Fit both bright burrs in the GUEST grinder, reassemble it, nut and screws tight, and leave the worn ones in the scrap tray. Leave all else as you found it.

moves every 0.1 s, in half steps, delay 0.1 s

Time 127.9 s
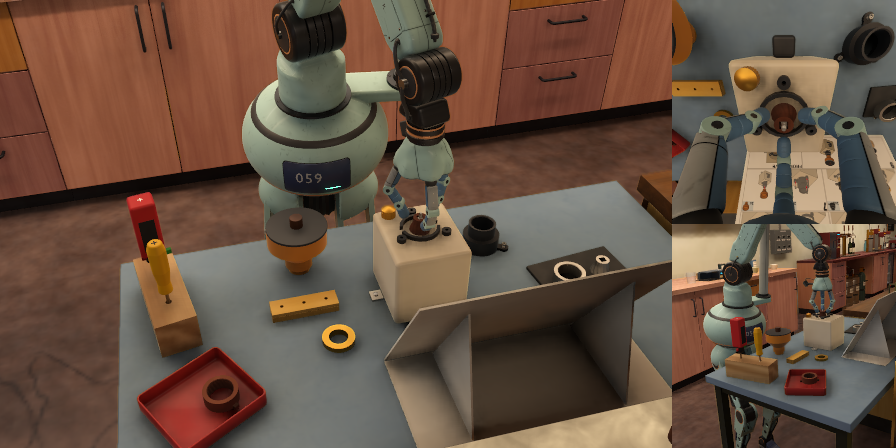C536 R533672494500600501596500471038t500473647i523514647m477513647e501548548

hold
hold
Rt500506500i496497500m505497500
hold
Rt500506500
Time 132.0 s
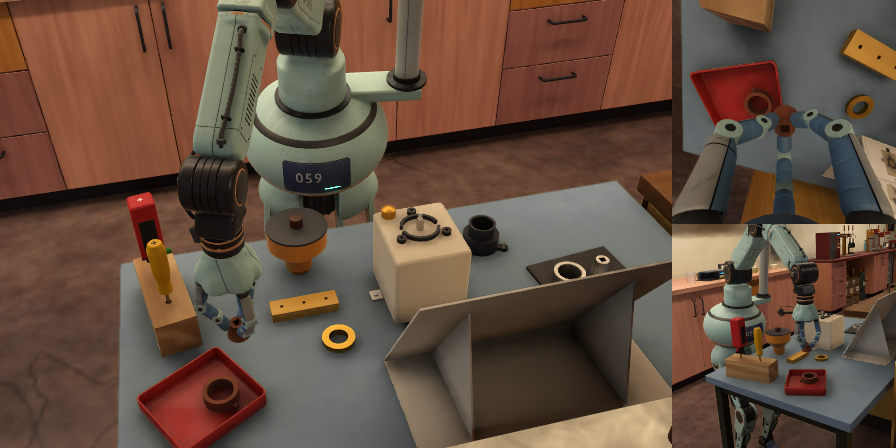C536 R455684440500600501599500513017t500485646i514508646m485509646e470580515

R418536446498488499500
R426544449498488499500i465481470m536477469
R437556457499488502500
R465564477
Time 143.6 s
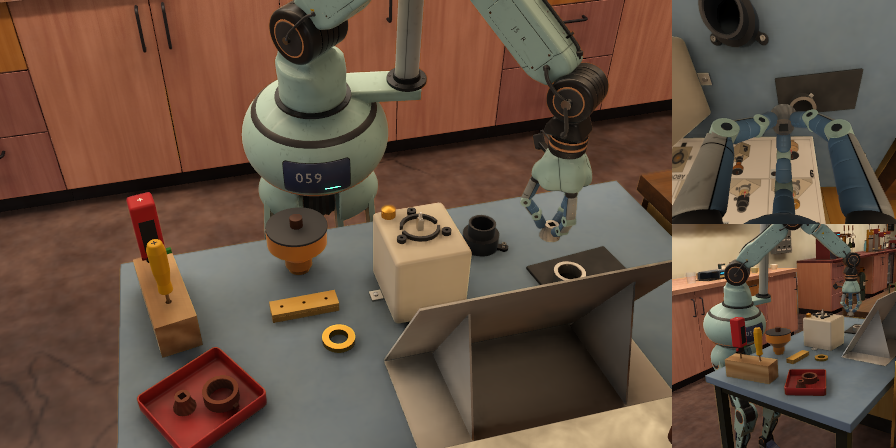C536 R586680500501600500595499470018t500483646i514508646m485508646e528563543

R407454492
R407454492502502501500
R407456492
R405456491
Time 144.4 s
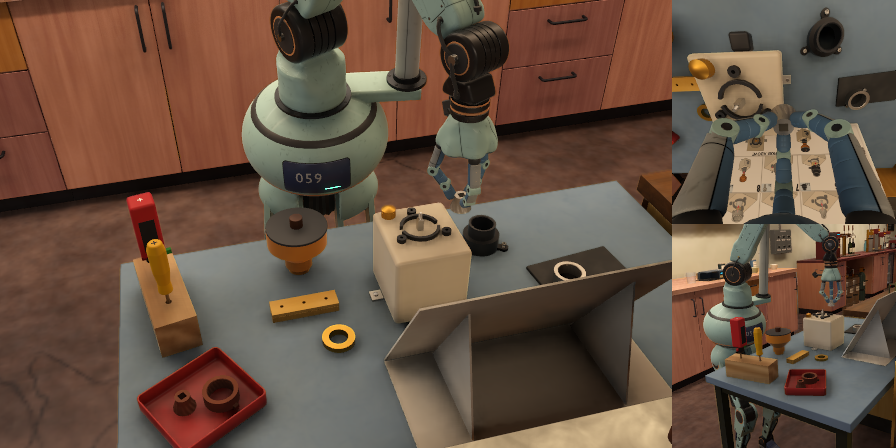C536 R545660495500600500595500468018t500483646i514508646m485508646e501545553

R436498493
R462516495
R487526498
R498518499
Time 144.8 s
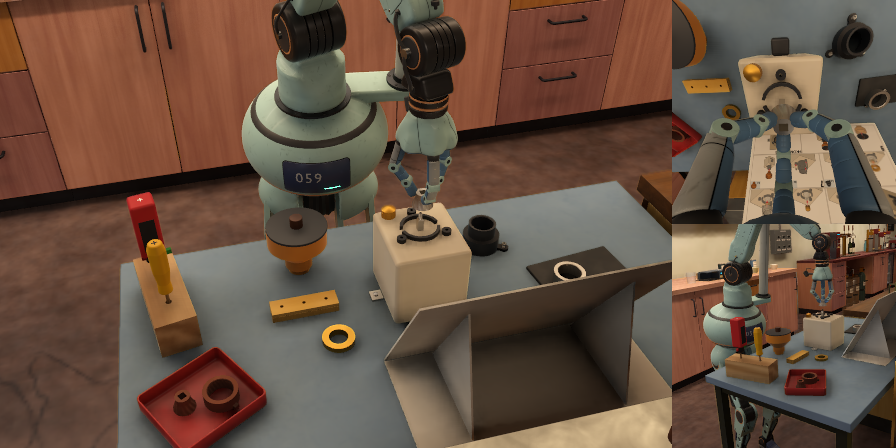C536 R533661494500600500595500468018t500483646i514508646m485508646e499545553

R500506500
hold
hold
hold
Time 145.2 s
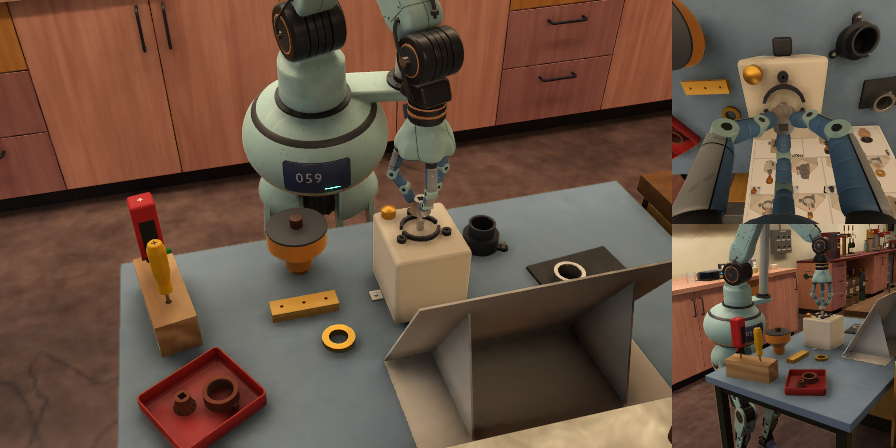C536 R533662494500600500595500468018t500483646i514508646m485508646e499545553

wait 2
R500500500
R501502498500502497500
R501506498m524488484
R500508500
R500510500
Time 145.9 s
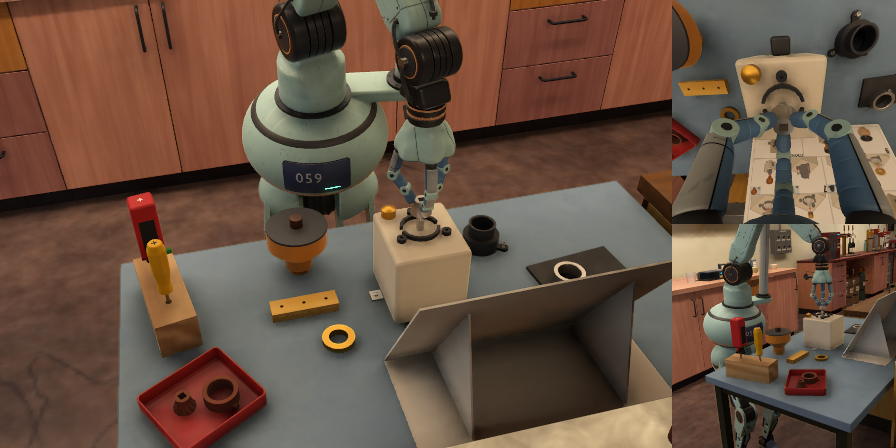C536 R533663494501600500594499467018t500483646i514508646m485508646e499545552

R500510500
R500512500
R500512500
R500510500
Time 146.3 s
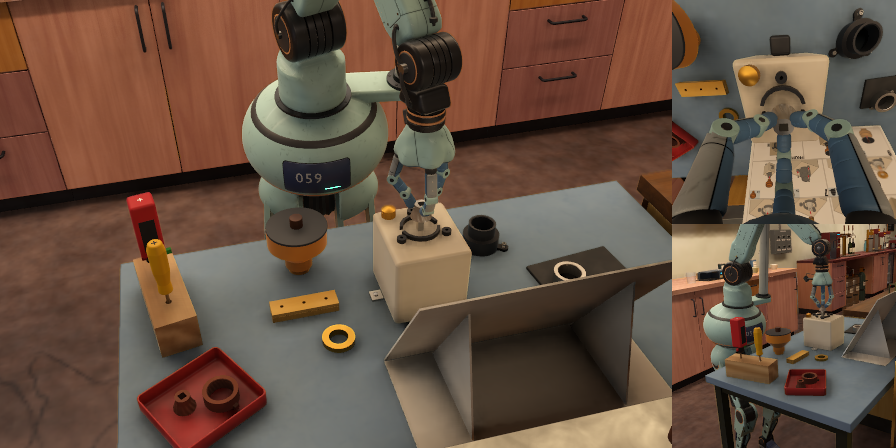C536 R533666494501600500594499467018t500483646i515508646m486508646e500546551

R500510500
R500510500
R500510500
R500510500
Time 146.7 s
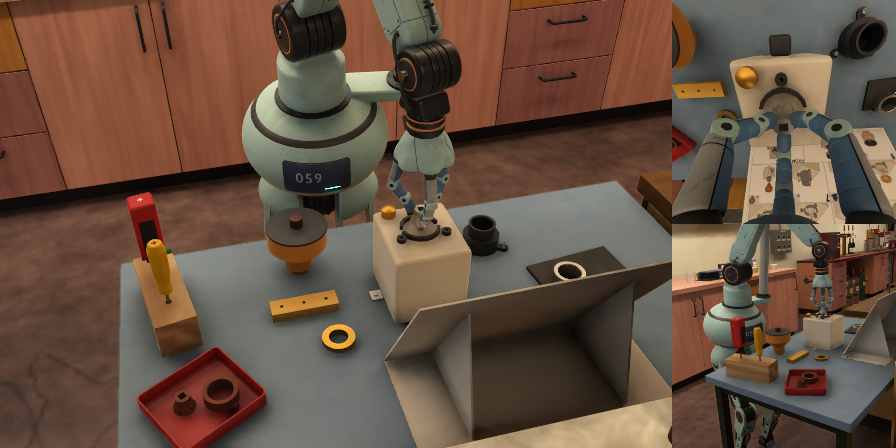C536 R533668493501600500594499467018t500483646i514508646m486508646e500547550

R500512500
R500512500
R500510500
R500510500
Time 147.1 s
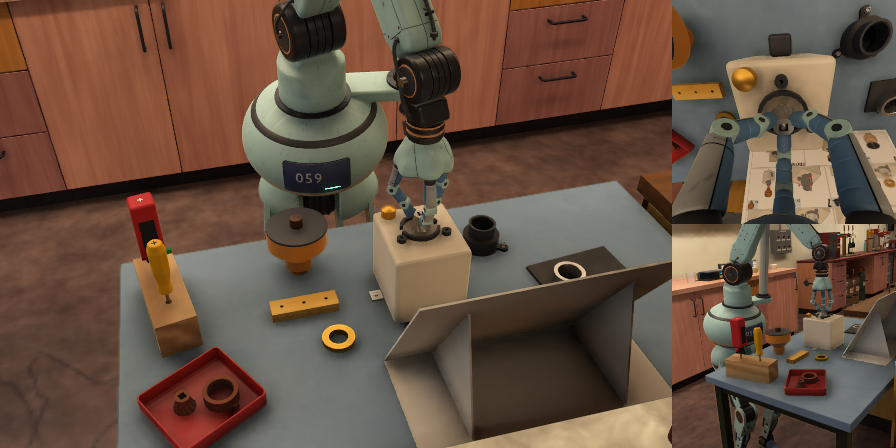C536 R533671493501600500594499467018t500483646i514508646m486508646e501548548

R500510500
R500510500
R500512500i476488485m523487485
R500512500
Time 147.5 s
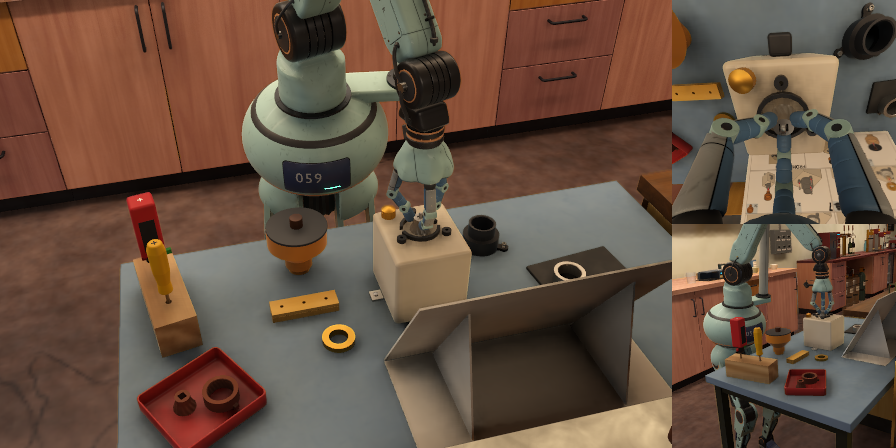C536 R533672493501600500594499467017t500483645i515508646m486508646e501548548

R500500500
hold
hold
hold
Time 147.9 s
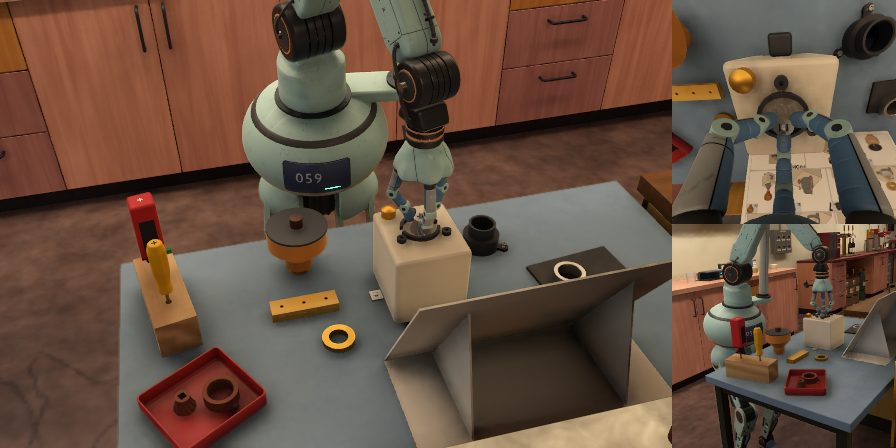C536 R533672493501600500594499467017t500483645i514508646m485508646e501548548

hold
hold
R500500500
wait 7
Rt500514493i479490487m520488487
Rt500506498i491495496m509495496
Rt500499500i501500500m500501500
Rt500497500i503501500m498502500
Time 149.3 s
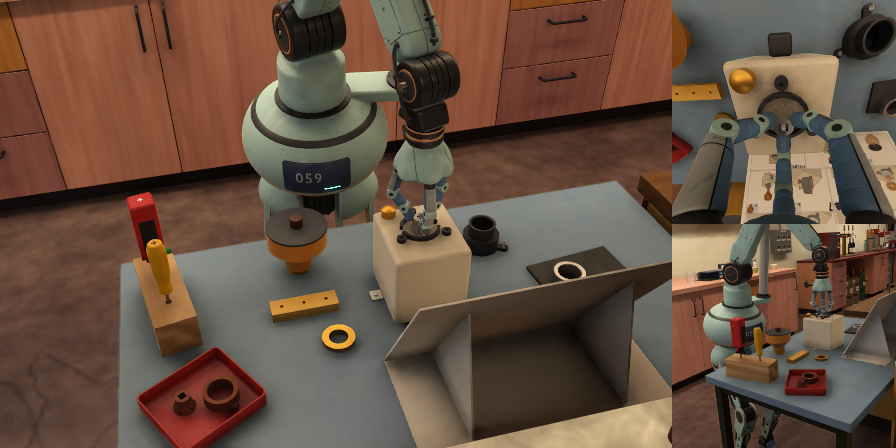C536 R533672493501600500594499467019t500482646i515508647m484509647e501548548

Rt500496500i504502500m496502500
Rt500491500i508505500m492504500
Rm493504500
Rt500495500
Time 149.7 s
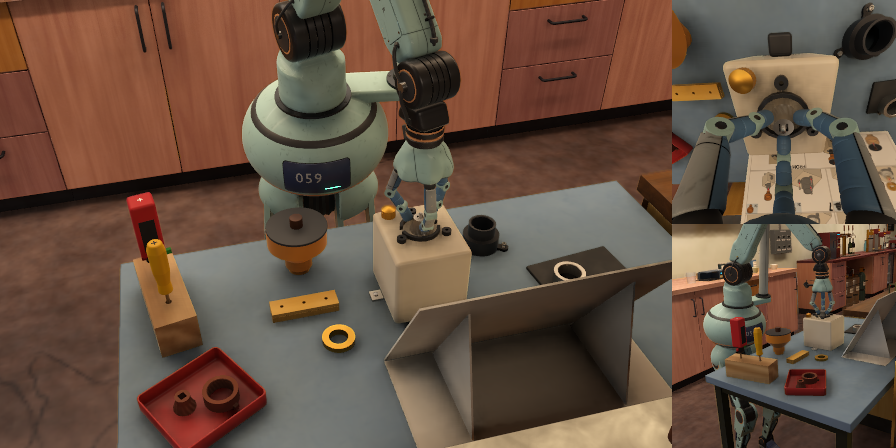C536 R533672493501600500594499467034t500474646i522512647m478512647e501548548

Ri502501500m498501500
hold
Rt500500501
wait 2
R500486500
R499472502
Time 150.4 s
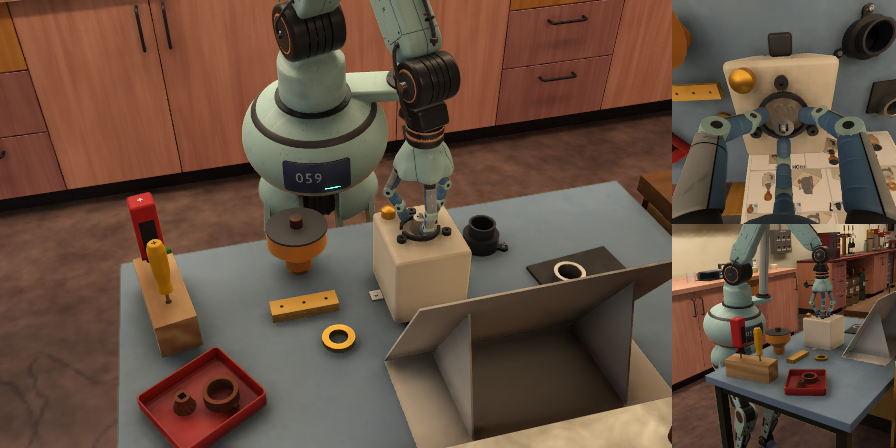C536 R533672493501600500594499467039t500473647i524513647m476513646e501548548

R496462505
R491460509500498500500
R472468522500496500500
R453480538502496501500
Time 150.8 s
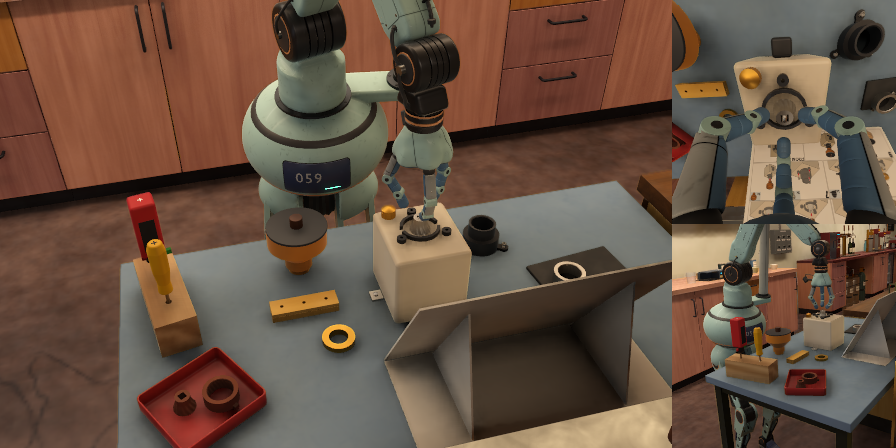C536 R531664495501600499595499468039t500473647i524513647m476513646e497544555

R448494541500496503500
R453506538500496503500
R470518525
R489524509
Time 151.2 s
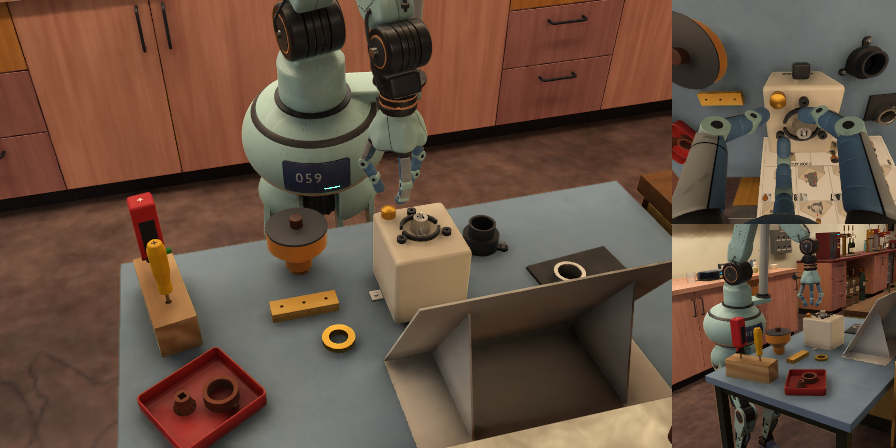C536 R521663503500600500596500471039t500473647i524513647m476513646e493541561

R496518502
R500506500500498500500
hold
hold
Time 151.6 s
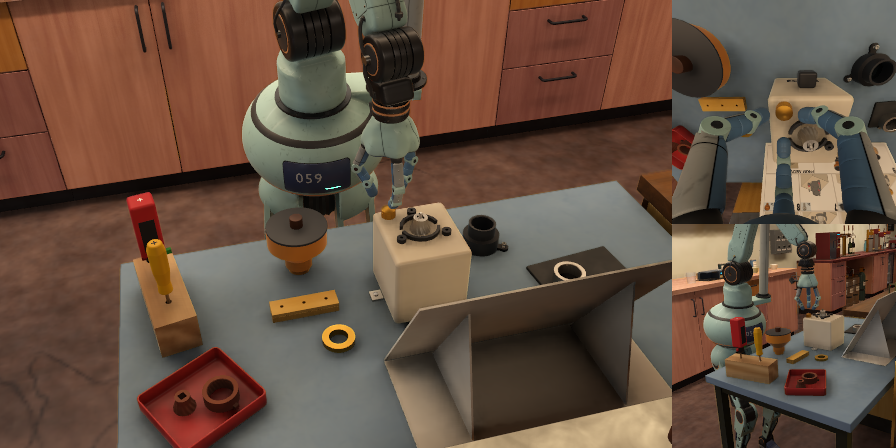C536 R520666504500600500596500471039t500473647i524513647m476513646e493541559

hold
hold
hold
R500510500
R498522499
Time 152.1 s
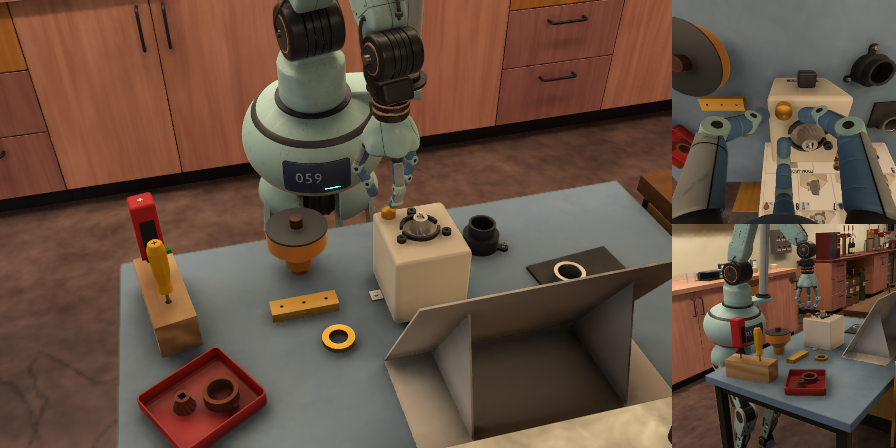C536 R520667504500600500596500471039t500473647i524513647m476513646e494542559

R498532499
R500536500
R500530500
R500520500
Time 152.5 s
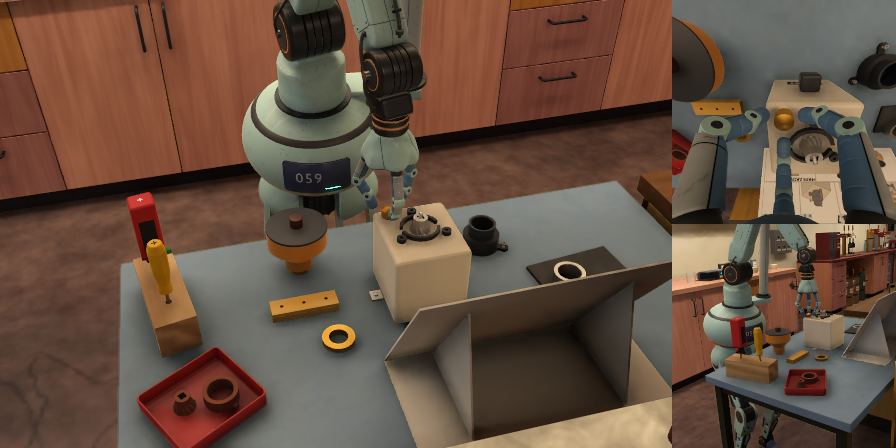C536 R520674503500600500596500471039t500473647i524513647m476513646e495544554

hold
R500502500
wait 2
Rt500506500i495498500m504498500
hold
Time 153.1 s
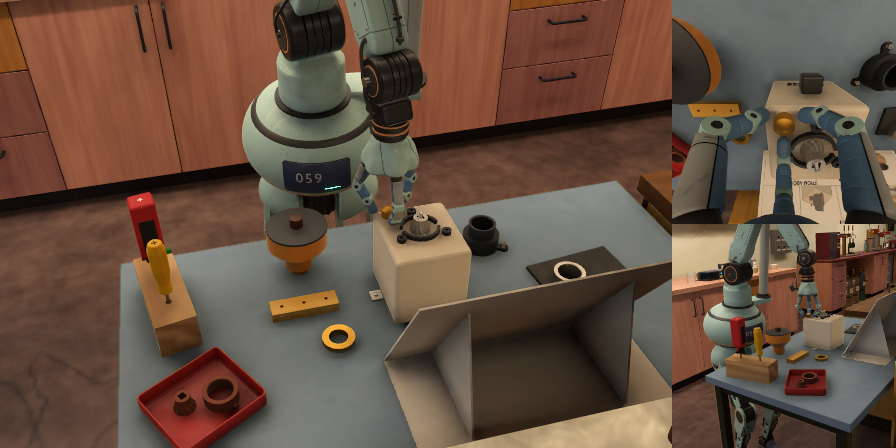C536 R520675503500600500596500471038t500473647i524513647m476513646e496545553

Rt500506500m504498500
Rt500506500i495497500m504498500
Rt500506500i496497500m504498500
Rt500506500i496497500m504498500
